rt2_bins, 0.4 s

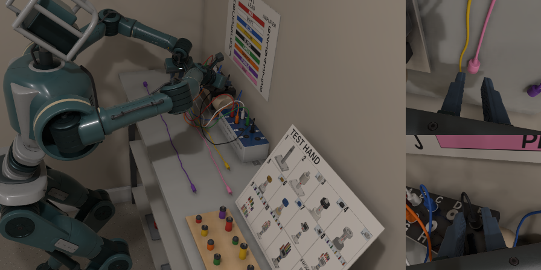R 675 120 135, 76 43 -48, 48 -88 -1, 23. L 560 356 53, 6 49 -87, -99 10 -1, 24. Base. Camera -38 -1301 951, 34 76 -56, 93 -38 5

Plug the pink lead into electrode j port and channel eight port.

0 84 96 171 127 129 128 201 128 128 128 128 128 128 200 128 128 128
